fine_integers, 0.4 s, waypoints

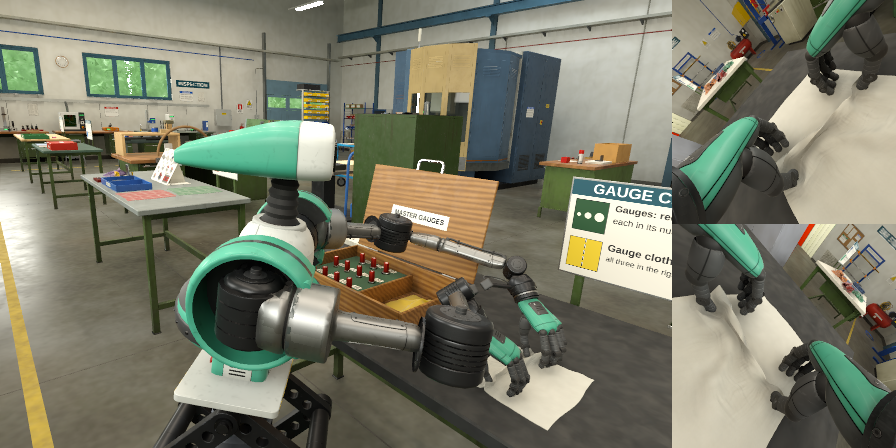R 526 61 14, 4 0 -100, 91 -41 3, 34, tips 16 25 123, 21 74 125, 4 74 125, -12 71 122, -28 76 110. L 645 167 17, 4 -8 -100, -36 93 -9, 37, tips 17 -23 124, 21 -74 125, 4 -75 125, -13 -75 122, -28 -77 109. Base. Camera 193 -771 573, -4 97 -25, 100 5 3
52631,6109,1435,26245,16884,480,3369,1628,2534,12278,2133,7417,12541,439,7388,12493,-1245,7121,12178,-2803,7561,10952,64515,16665,1677,-5708,30627,-1394,3669,1656,-2281,12392,2108,-7439,12497,419,-7459,12530,-1250,-7512,12195,-2761,-7681,10935,0,0,0

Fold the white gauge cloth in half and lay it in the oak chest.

52505,6164,823,26178,16880,491,3491,1440,2339,12418,2134,6952,12540,439,7015,12493,-1248,6931,12181,-2704,7226,10954,64225,17096,947,-5694,30718,-1291,3767,1571,-2194,12500,2108,-7039,12497,419,-6959,12530,-1250,-6912,12195,-2761,-7281,10935,3,-2,4
